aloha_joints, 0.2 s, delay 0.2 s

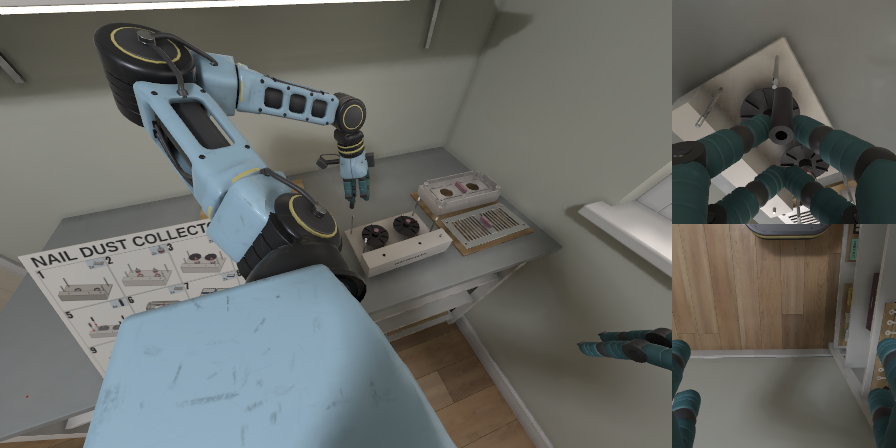R joints 108 22 -87 99 108 -97 -12, 411 -22 275, 0 0 -100, 0 100 0, 112, tips 19 -66 131, 19 66 131, -19 66 131, -19 -66 131. L joints 50 132 -67 123 115 -59 -127, 278 496 169, 19 -10 -98, 46 89 0, 8, tips 19 10 131, 19 -14 131, -19 -5 130, -19 6 130. Torso joints 701. Base. Head 72 49. Camera 76 76 579, 20 63 -75, 95 -30 0
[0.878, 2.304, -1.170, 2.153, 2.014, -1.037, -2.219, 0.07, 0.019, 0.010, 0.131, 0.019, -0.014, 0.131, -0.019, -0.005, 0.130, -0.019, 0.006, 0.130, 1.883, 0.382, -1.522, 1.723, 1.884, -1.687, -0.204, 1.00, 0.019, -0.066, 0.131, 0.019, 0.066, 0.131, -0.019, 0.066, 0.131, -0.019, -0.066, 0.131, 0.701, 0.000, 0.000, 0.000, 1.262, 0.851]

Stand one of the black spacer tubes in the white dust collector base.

[0.877, 2.298, -1.176, 2.171, 2.013, -1.026, -2.205, 0.00, 0.019, -0.001, 0.127, 0.019, 0.004, 0.124, -0.019, 0.007, 0.124, -0.019, -0.006, 0.124, 1.883, 0.383, -1.522, 1.724, 1.884, -1.686, -0.204, 1.00, 0.019, -0.066, 0.131, 0.019, 0.066, 0.131, -0.019, 0.066, 0.131, -0.019, -0.066, 0.131, 0.701, 0.000, 0.000, 0.000, 1.261, 0.851]
